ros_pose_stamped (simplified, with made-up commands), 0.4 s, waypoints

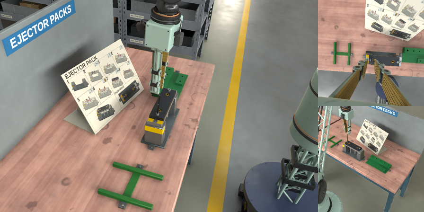R 396 -747 267, 0 -5 -100, -100 7 0, 28. Camera 1183 -546 821, -76 -18 -63, -28 96 6
pose: {position: {x: 0.3964, y: -0.7469, z: 0.2667}, orientation: {x: 0.680, y: -0.733, z: 0.016, w: 0.017}}
gripper: {position: 0.0281}

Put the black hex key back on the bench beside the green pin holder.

pose: {position: {x: 0.4050, y: -0.7450, z: 0.2860}, orientation: {x: 0.567, y: -0.819, z: 0.048, w: 0.073}}
gripper: {position: 0.0280}
